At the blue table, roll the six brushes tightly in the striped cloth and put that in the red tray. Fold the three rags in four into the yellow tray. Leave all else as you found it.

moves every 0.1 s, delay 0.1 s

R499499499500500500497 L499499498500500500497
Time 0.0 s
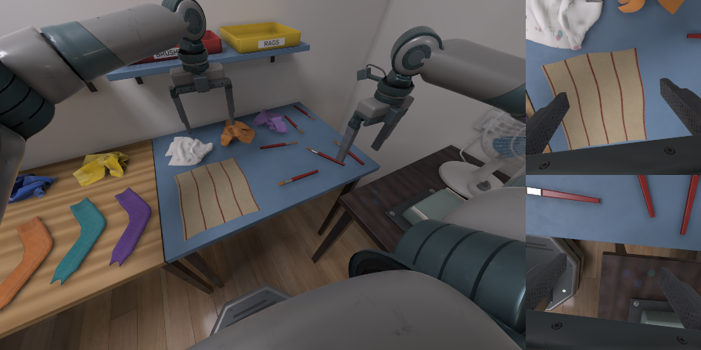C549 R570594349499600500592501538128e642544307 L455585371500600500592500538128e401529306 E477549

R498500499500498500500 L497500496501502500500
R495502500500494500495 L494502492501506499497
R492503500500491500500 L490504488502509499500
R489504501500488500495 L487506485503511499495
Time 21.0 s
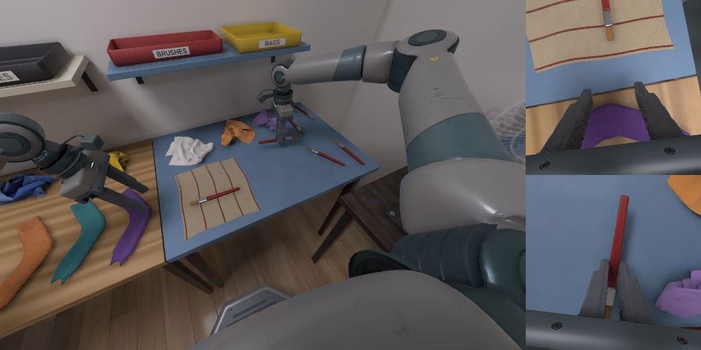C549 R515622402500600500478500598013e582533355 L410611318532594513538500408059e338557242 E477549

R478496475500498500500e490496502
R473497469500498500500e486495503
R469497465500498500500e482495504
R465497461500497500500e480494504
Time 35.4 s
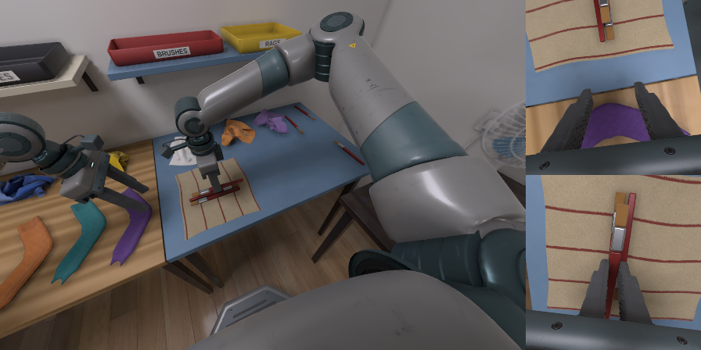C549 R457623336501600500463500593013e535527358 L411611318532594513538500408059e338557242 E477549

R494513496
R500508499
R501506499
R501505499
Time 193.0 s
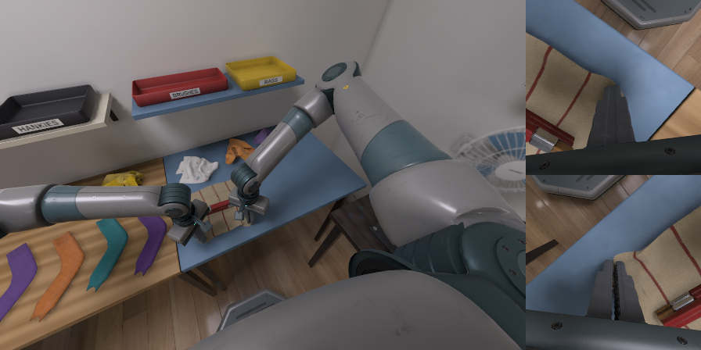C549 R485663326500600500408500539004e546550362 L442663307500600500462500408000e364571283 E477549

R499488503500500500495 L498487503
R499485503 L498484503
R499483503 L497484503
R499483505 L497484504
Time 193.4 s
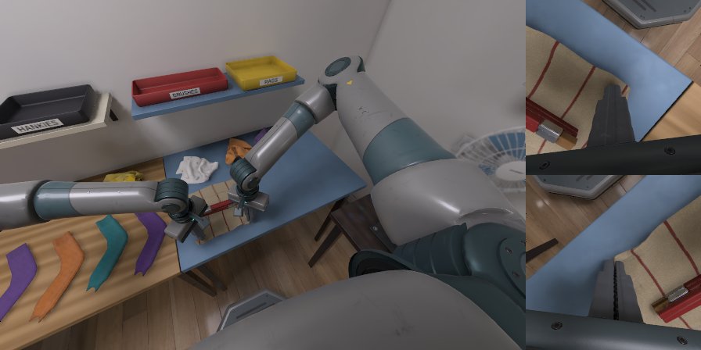C549 R485659327500600500408500539002e547547361 L441659308500600500462500408000e364569282 E477549

R498483508498500499500 L496483507498500500500
R497483510496500498500 L495482510496500499500
R496483513493500496500 L493482513493500497500
R495482514490500495500 L493482514490500496500
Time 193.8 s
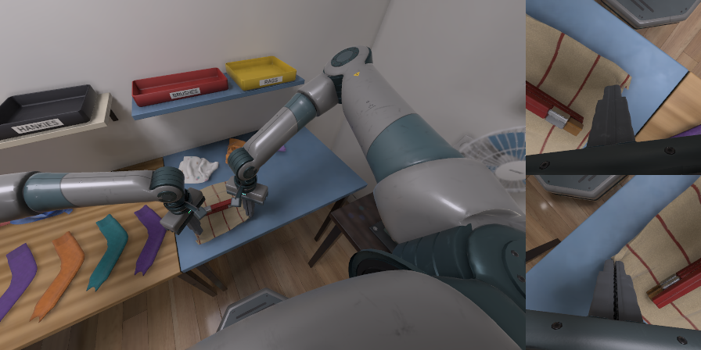C549 R484653330501600497408502539002e549542361 L439653312501600497462497408000e363565282 E477549

R495484513490500496500 L493484512490500496500
R496487511491500497500 L495487510492500496500
R498491506 L498492506495500498500
L499496502498500499500
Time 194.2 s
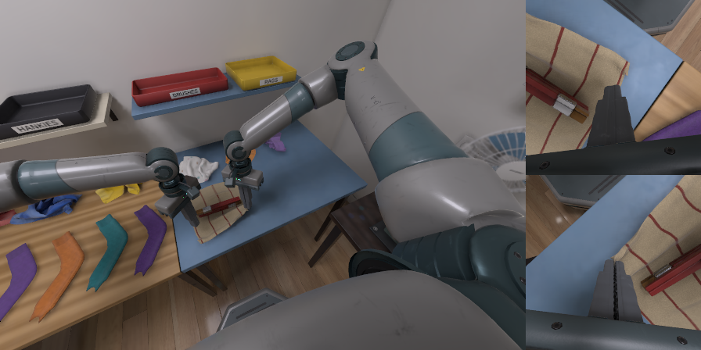C549 R482648335506599485408511538002e550540360 L437648316506599485462489408000e363561282 E477549

hold
L500499499
hold
R500500500
hold
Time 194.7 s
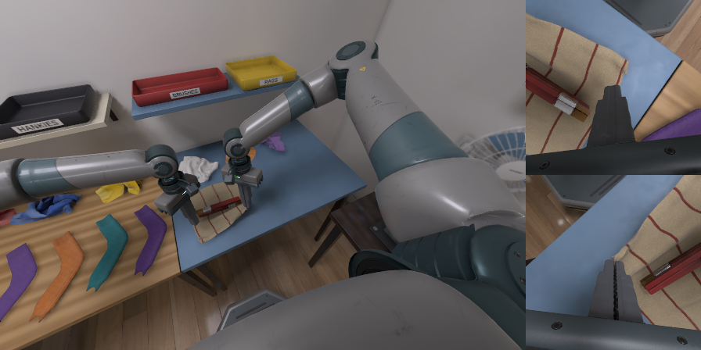C549 R482647335506599484408512537002e550539361 L437647316507599484461488409000e363561283 E477549

hold
L502503496502496501510
L505508494504493502521
L507512491506489503500
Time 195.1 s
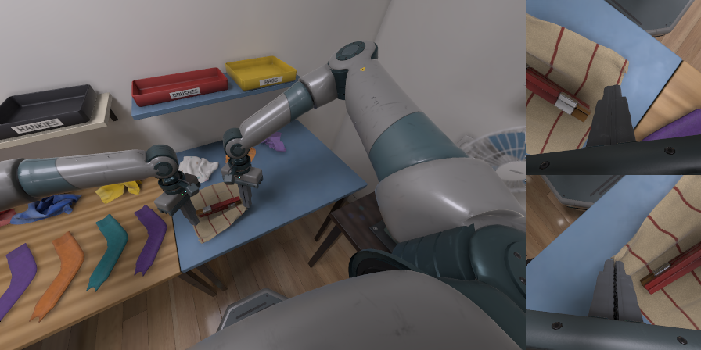C549 R482647335506599484408512538002e550540361 L437648316506599485463488408010e363561282 E477549

L509514490507487504512e503507502
L509516489508486504500e505509503
L509517489507487504505
L507516491506489503500
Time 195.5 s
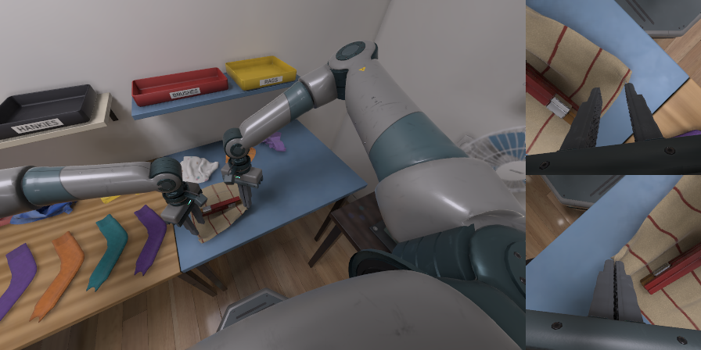C549 R482647335506599484408512537002e550540361 L439653313503600494477495403033e363563283 E477549

L505514493504492503500
L503513495
L502512497501498501500
L501511499
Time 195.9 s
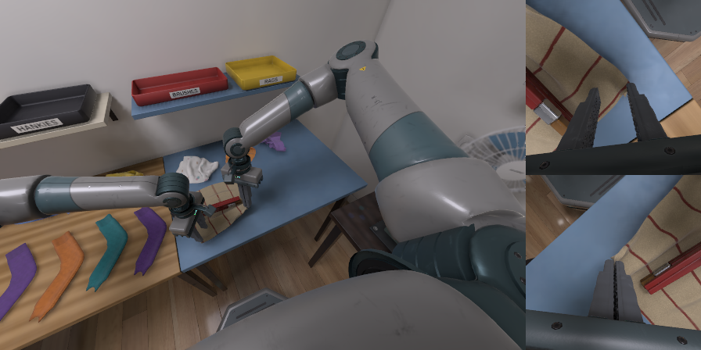C549 R482647335506599484408512537002e550539361 L442658311500600500488500401038e365568284 E477549

L501510499
L501508499
L501506499
L501503499
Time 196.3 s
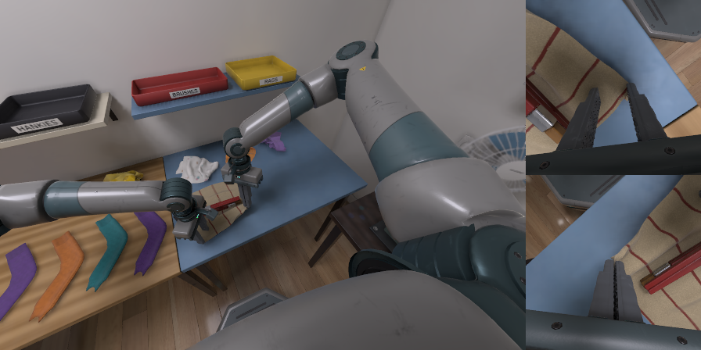C549 R482647335506599484408512538002e550539361 L442662311500600500489500401038e365571283 E477549

hold
hold
L500501499
L500501499500500500494
hold
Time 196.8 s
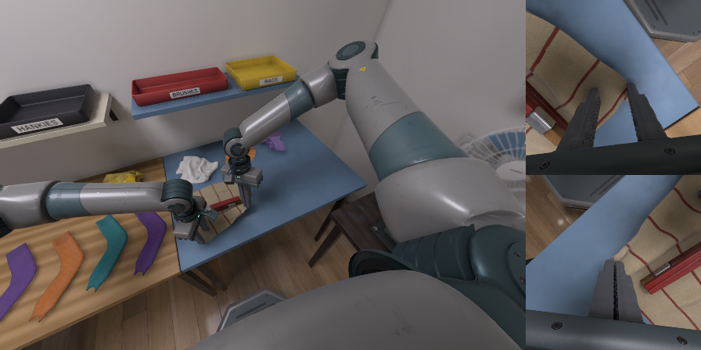C549 R482647335506599484408512538002e550539361 L442663311500600500489500401038e365571284 E477549

L501501500500500500490
L501501501
L501501502501500500495
L500501502
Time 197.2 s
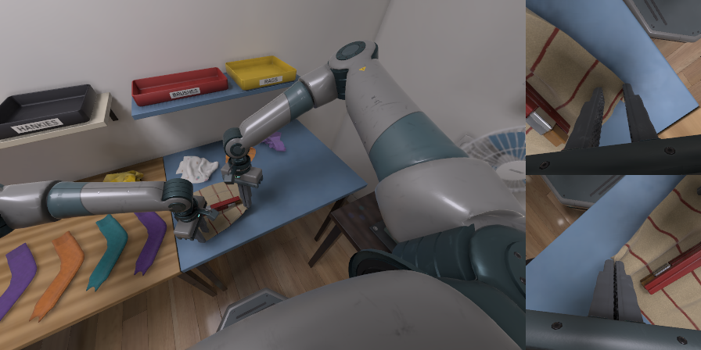C549 R482647335506599484408512538002e550539361 L442663311500600500489500401022e366571284 E477549

L500501502501500500495
hold
L500501501500500500494
L500501501
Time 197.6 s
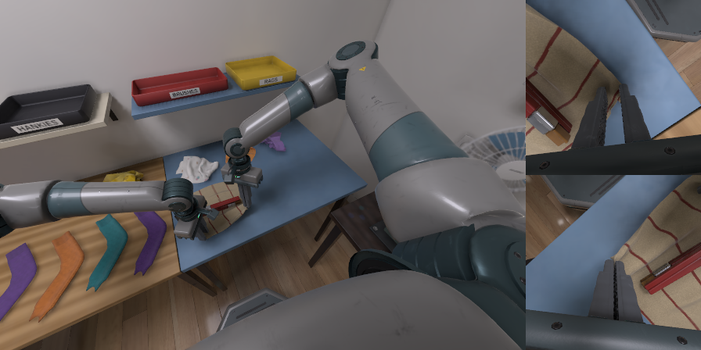C549 R482647335506599484408512538002e550539361 L442663312500600500489500401012e366571284 E477549

L500501502500500500494
L500501502500500500494
L501501502501500500495
hold
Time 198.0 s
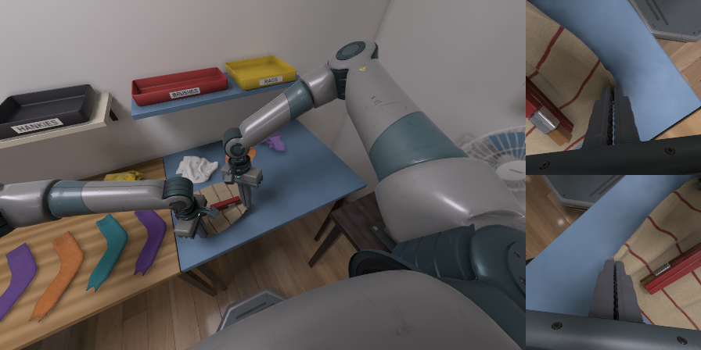C549 R482647335506599484408512538002e550539361 L442663312500600500489500401000e366571284 E477549

L500501501
L500501500500500500500
hold
L500501500
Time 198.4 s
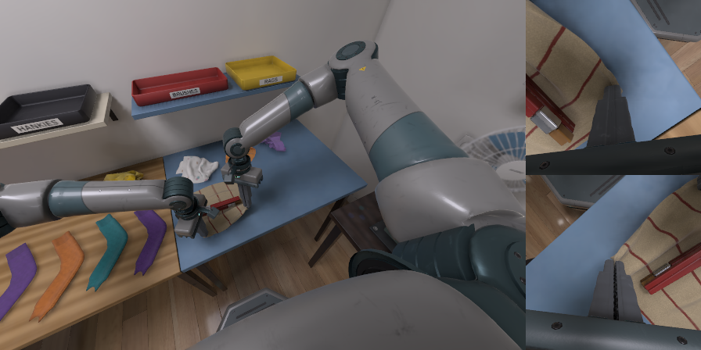C549 R482647335506599484408512538002e550539361 L442663313500600500489500401000e366571284 E477549

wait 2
L500497500500498500500
L499492499500496500500
L498486499500493500500
L498482498500492500500
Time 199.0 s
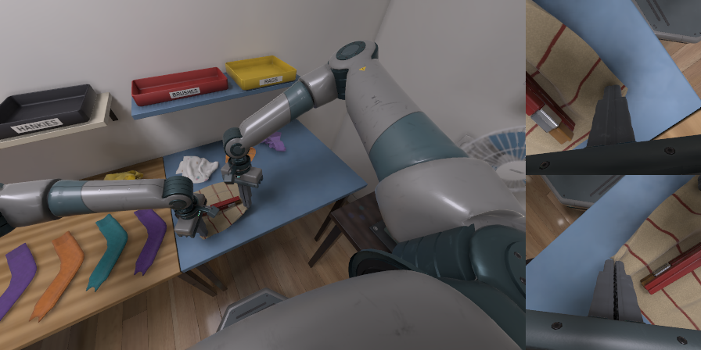C549 R482647335506599484408512538002e550539361 L442662313500600500491500400000e366571284 E477549

L499483498500493500500
L499486498500495500500
L499491498500497500500
hold
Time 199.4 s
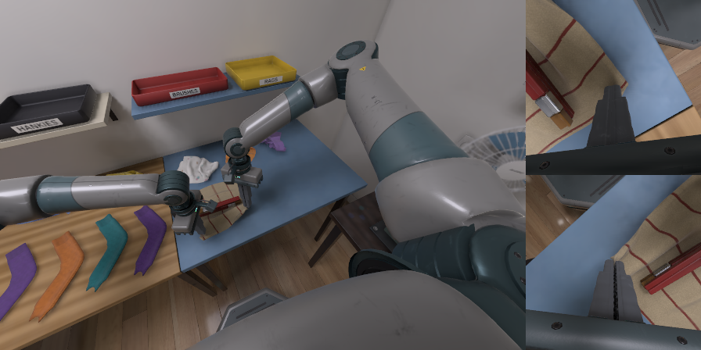C549 R482647335506599484408512538002e550539361 L441656312500600500499500400000e365568283 E477549

hold
hold
L502501500500504500517
L504503502500508500539
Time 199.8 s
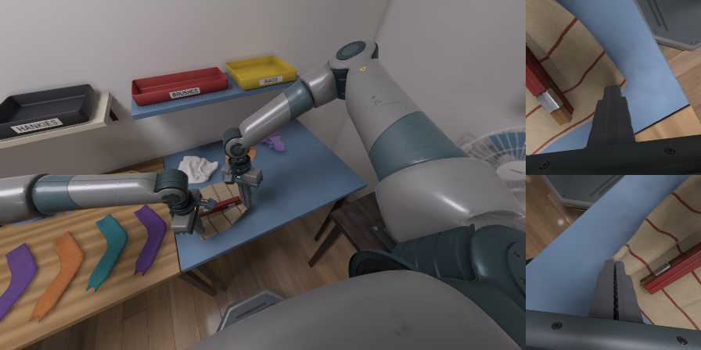C549 R482647335506599484408512538002e550539361 L441655312500600500500500400000e364567283 E477549

L506505503500512500500
L506505503501514500514
L506506502501513500500e508499507
L504506501500510500500
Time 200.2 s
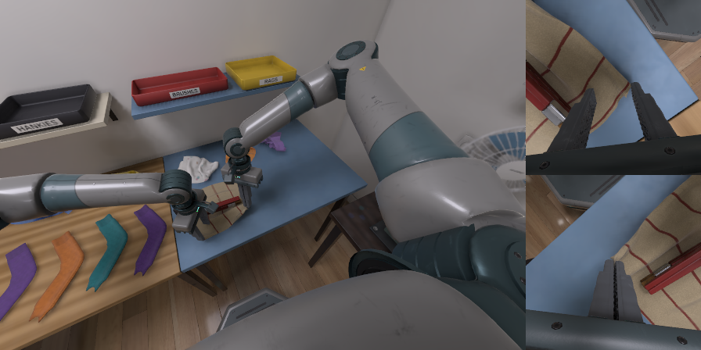C549 R482647335506599484408512538002e550539360 L443657313500600500486500401050e366568285 E477549

L503506500500506500500
L501507499
L500508499
L500508499
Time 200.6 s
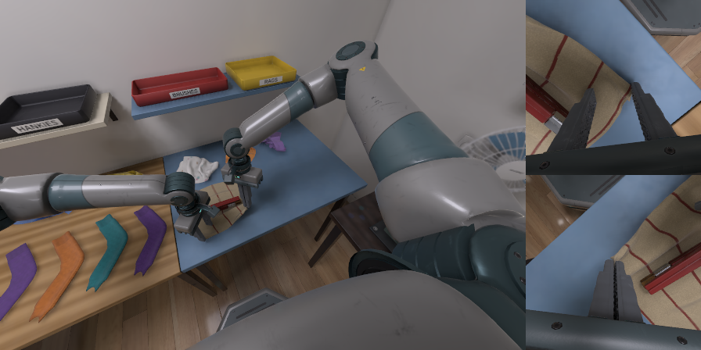C549 R482647335506599484408512538002e550540361 L444660314500600500479500402050e367568286 E477549

L500507499
L500506499
hold
hold
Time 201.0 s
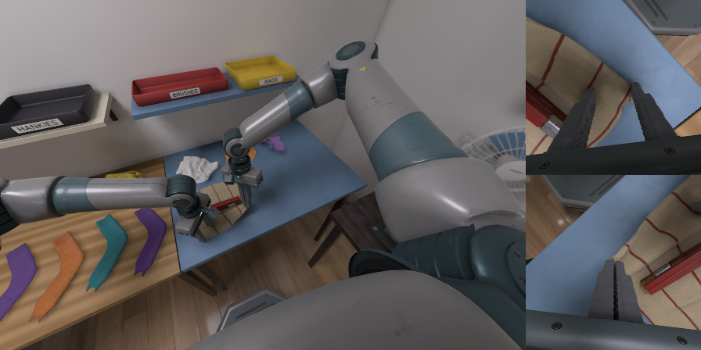C549 R482647335506599484408512538002e550540361 L444663314500600500479500402050e368570286 E477549

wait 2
L501500500500500500496
L501500500500500500492
L501500501
L501500501501500500497
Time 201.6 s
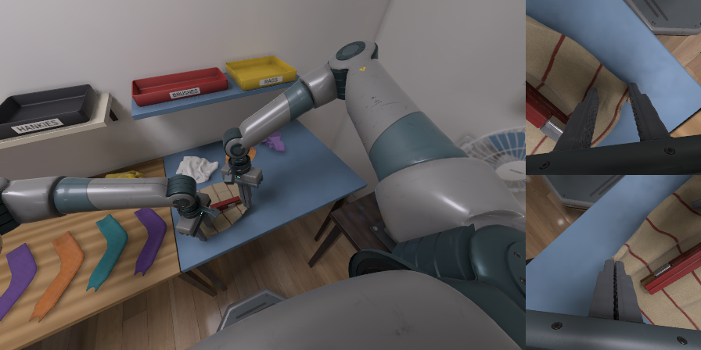C549 R482647335506599484408512538002e550540361 L444663314500600500479500402042e368570286 E477549

L501500501
L501500501500500500496
L500500501
L500500502500500500497
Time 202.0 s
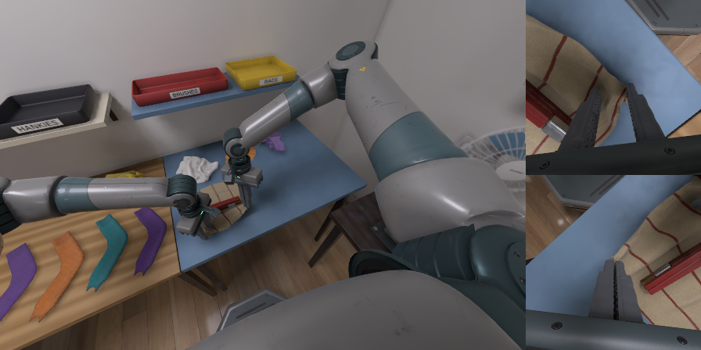C549 R482647335506599484408512538002e550540361 L444663314500600500479500402035e368570286 E477549

hold
L501500501501500500496
L501500501
L501500501500500500496
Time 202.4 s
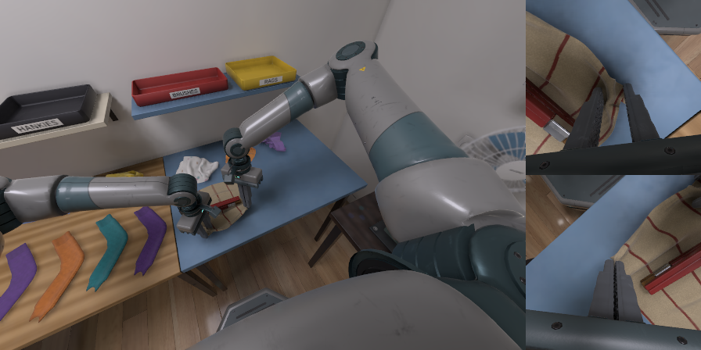C549 R482647335506599484408512538002e550540361 L444663315500600500479500402029e368570286 E477549

L501500501
L501500501500500500497
L501500501
L501500501501500500496
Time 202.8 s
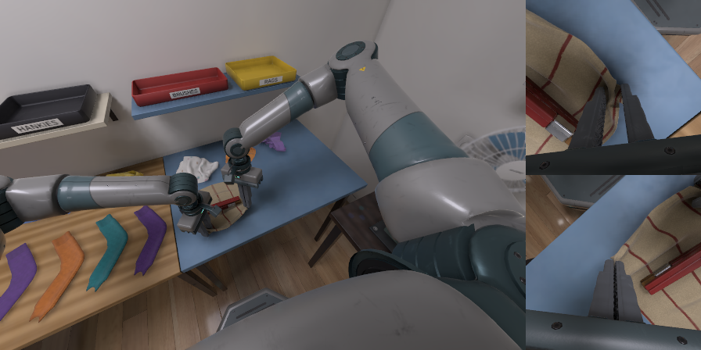C549 R482647335506599484408512538002e550540361 L444663316500600500479500402022e369570287 E477549

hold
L501500501500500500496
hold
L501500501500500500496
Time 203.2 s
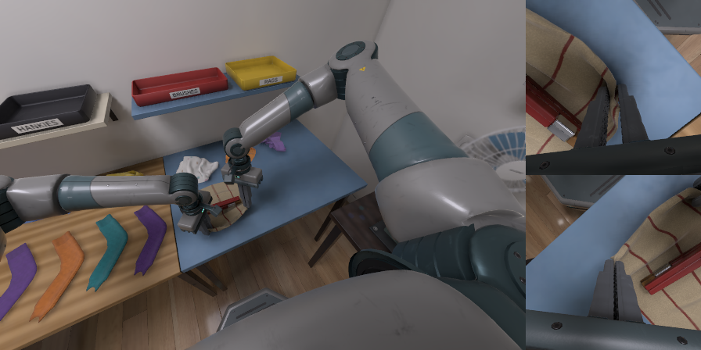C549 R482647335506599484408512538002e550540361 L444663316500600500479500402015e369570287 E477549

L500500501
L500501501500500500494
L500501501500500500494
L500501501
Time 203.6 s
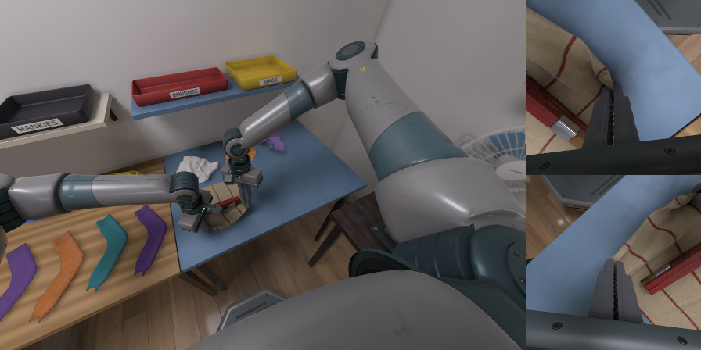C549 R482647335506599484408512538002e550540361 L445663317500600500478500402003e369570287 E477549

hold
hold
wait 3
L499497499
R500498500499500499500 L498494499
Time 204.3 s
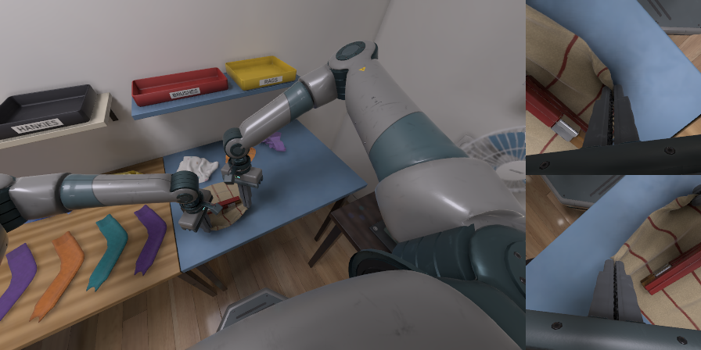C549 R482647335506599484408512538002e550540361 L445663317500600500478500402003e369570288 E477549

R500497500 L497489498
R500497500 L496487497
R500497500 L496485497
R500496500499500500500 L496484497
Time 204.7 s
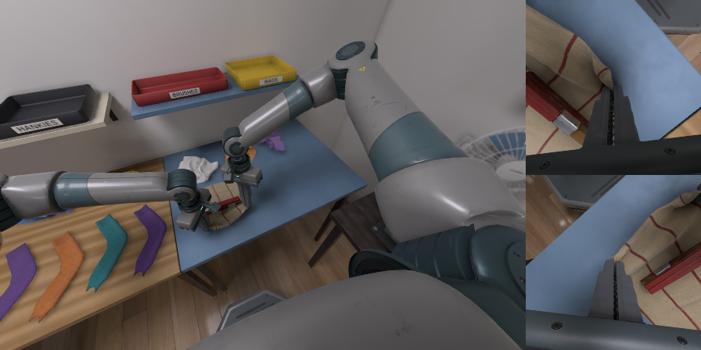C549 R482647335507598483408513537002e550539360 L444660317500600500478500402003e368568287 E477549

R499494502498500499500 L496483500498500499500
R499493503498500499500 L495483502495500498500
R499492504498500499500e499498500 L494482505491500496500
R500491504497500499500e500498500 L493482506488500495500
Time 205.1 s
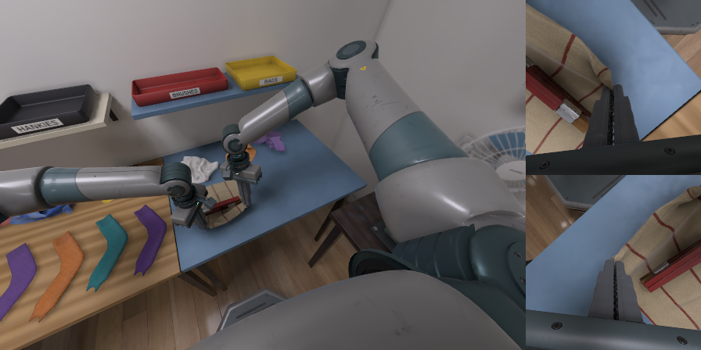C549 R482645337508598481408514537002e550539361 L442654317501600498478498402003e366564286 E477549

R500491504497500499500e500498500 L494484507488500495500
R501493503498500499500e500500500 L495487505490500496500
R501495502499500499500e499501500 L497491503494500498500
Re499501500 L499495501497500499500
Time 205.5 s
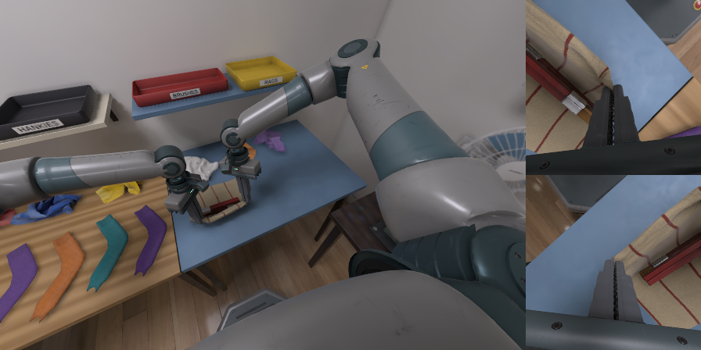C549 R482643338509597478408516537002e551538360 L440649319507598483478485404003e366562285 E477549

hold
hold
L500499499
L500499500
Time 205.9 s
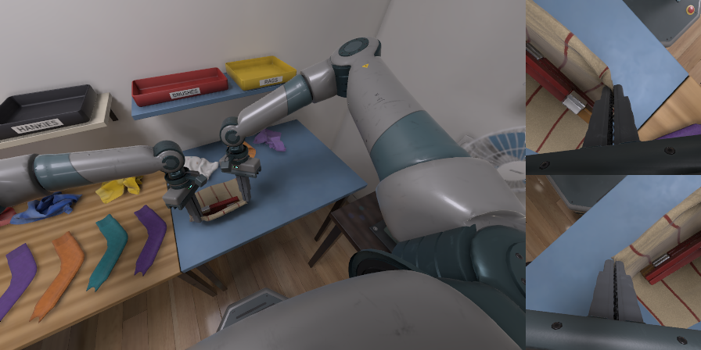C549 R482642339509597478408517536002e551538360 L439648320508598481478483404003e366562286 E477549

R498497503499500500500 L498497503499500500500
R496495508498500499500 L496494508498500499500
R494494513498500499500 L494493512497500499500
R494494515498500499500 L493494514496500498500
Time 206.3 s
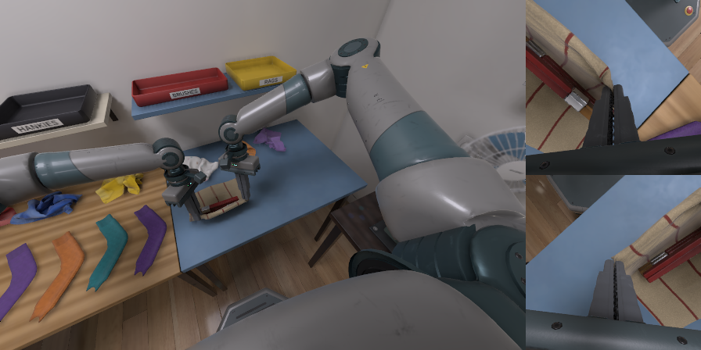C549 R481641341510597476409518536002e550538360 L438647322509597479478482404003e366561286 E477549

R494496516497500499500 L493495514495500498500
R493497517497500498500 L493497514495500498500
R493499517497500498500e486506500 L493498514496500498500
R493500516497500498500 L492500513496500498500e508502507
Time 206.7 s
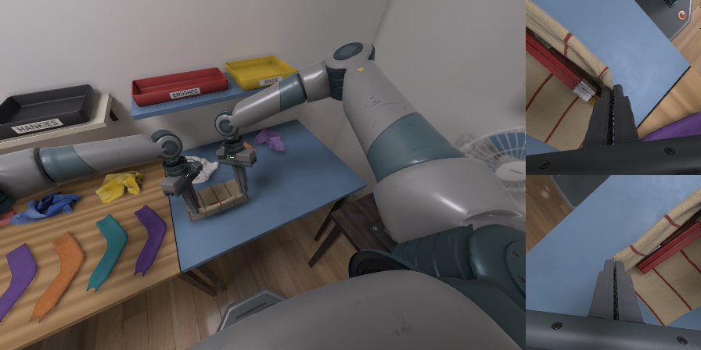C549 R478640347511595472409521535002e548540360 L436646327511596473477476406003e368562288 E477549

R493503517497500498500 L492502513495500498500
R492505517496500498500 L493503512495500498500
R493508516496500498500 L494504510495500498500
R495508514497500499500 L496504508496500499500
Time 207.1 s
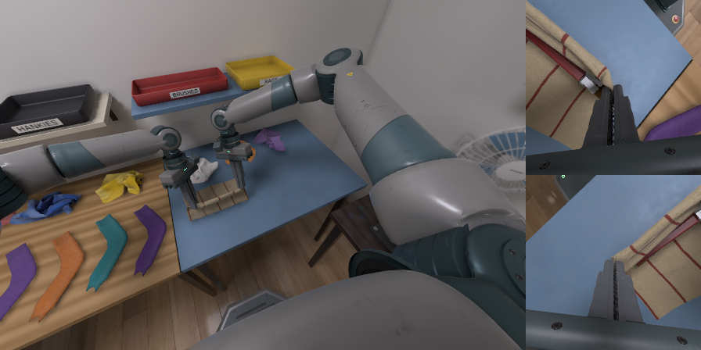C549 R475641353514594468409525534002e543543361 L433646332514593467476471407003e371563290 E477549

R497505508 L497503504497500499500
hold
hold
R501499499
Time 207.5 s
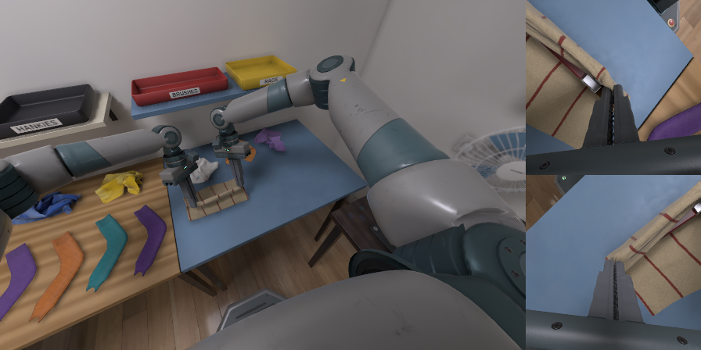C549 R474643356514593466409526534002e541546360 L432648334516592464476468408003e373565291 E477549

hold
hold
hold
R498504503497500498500 L498501501497500500500
R496508507494500497500 L497502503495500498500
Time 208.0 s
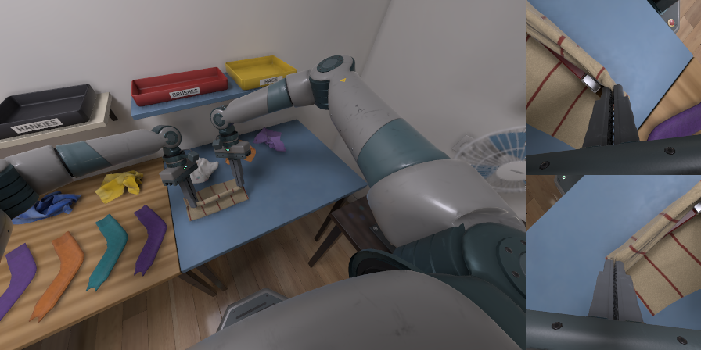C549 R474643356514593466409526534002e541546361 L432648334516592464476468408003e373565291 E477549

R495513511492500496500 L496505505492500497500
R495514511491500496500 L496506505491500496500
R496515509491500496500 L497506504490501496500
R497515506491500496500 L497505503490501496500
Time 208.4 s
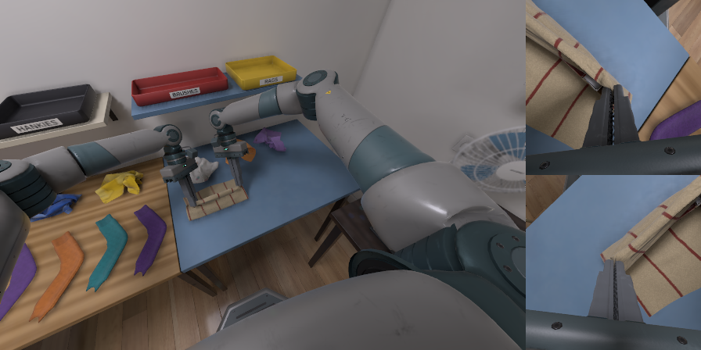C549 R472648360518588456411534530002e534554360 L431650336519587455475460412003e377568294 E477549

R498515503491500495500 L497505502490500497500
R499515501491500495500 L498506501490500497500
R500514499490500495500 L499506501490500496500
R501514497489500495500 L499507500490500496500
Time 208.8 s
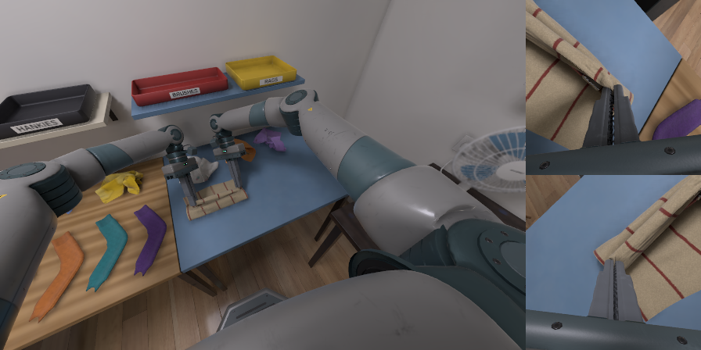C549 R471654362523581445413542526002e524564357 L430652338523580444472450418003e385573298 E477549

R502512496490500495500 L499506500491500497500
R502510495492499496500 L499504499492501497500
R502505496495499497500 L499502498
hold
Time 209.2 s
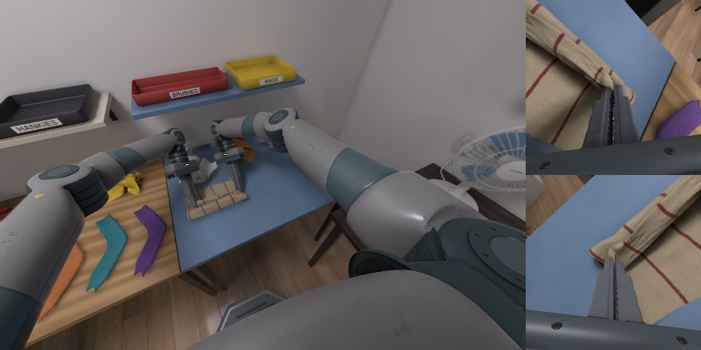C549 R472658361526572436415549520002e513575352 L430654338527571435469443424003e394579301 E477549

hold
hold
hold
R502499498500500500512
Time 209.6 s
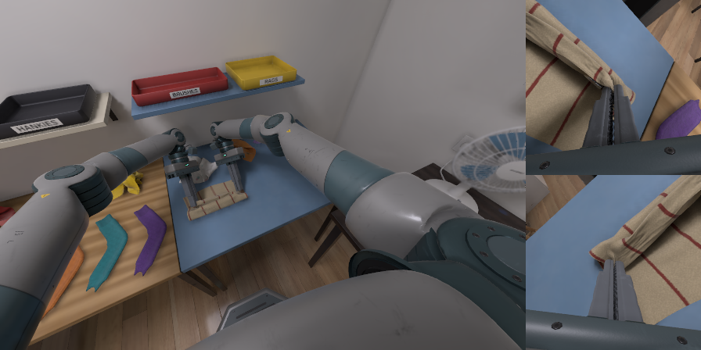C549 R472658361527571435416550519002e510577350 L430654338527571435469442424003e396579302 E477549

hold
hold
hold
hold
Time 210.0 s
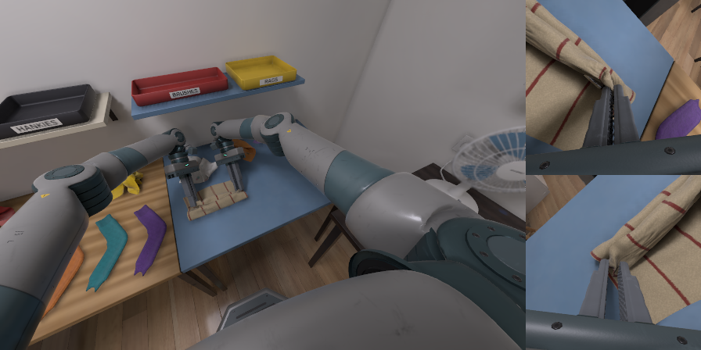C549 R472659361527571435416550519014e511578350 L429654338527571435469442424003e395579302 E477549

hold
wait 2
R501498498
R501498497
hold
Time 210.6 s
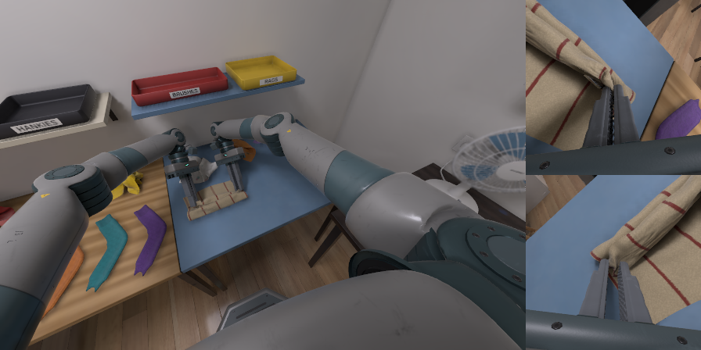C549 R472659361527571435416550519014e511577350 L429654338527571435469442424003e396579302 E477549

hold
hold
R499494502501500501500
R497489506502500501504
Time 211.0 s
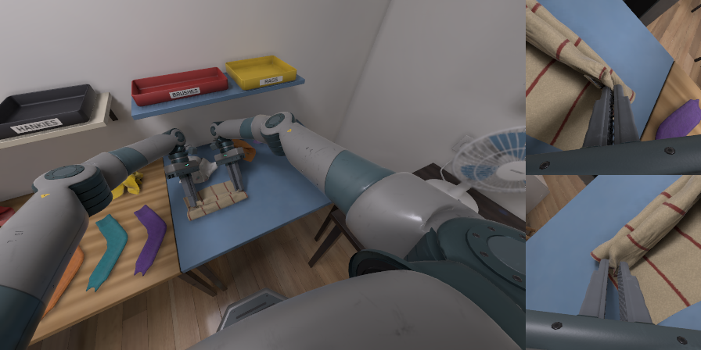C549 R472658361527571435416550519014e511577350 L429654338527571435469442424003e396579302 E477549

R497485509502500501500
R497484508503500501505
R498485505505502501500e501484506
R498485501507504500509
